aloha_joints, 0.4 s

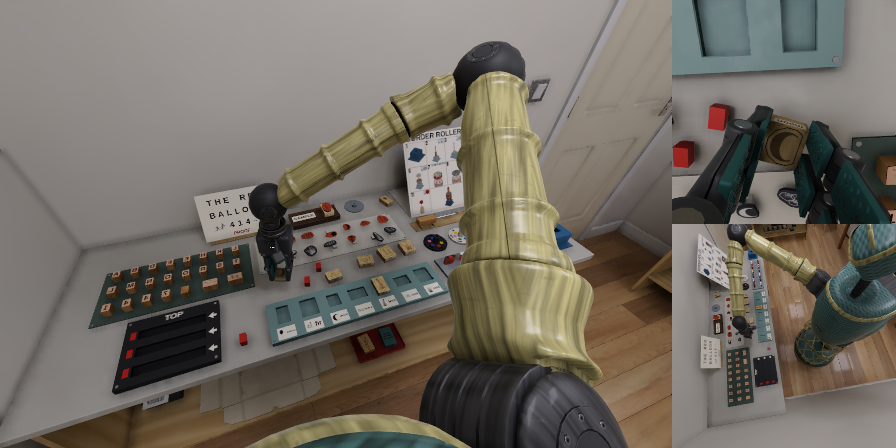R joints 125 51 37 122 96 58 -80, 617 -276 71, 2 0 -100, 65 76 1, 31. Torso joints 627. Base. Head -40 40. Camera 116 -55 681, 59 -49 -65, -64 -77 0
[2.189, 0.887, 0.644, 2.130, 1.679, 1.019, -1.390, 0.28, 0.627, 0.000, 0.000, 0.000, -0.696, 0.701]

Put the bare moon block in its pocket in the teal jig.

[2.312, 1.094, 0.508, 2.309, 1.545, 1.079, -1.606, 0.20, 0.627, 0.000, 0.000, 0.000, -0.696, 0.701]
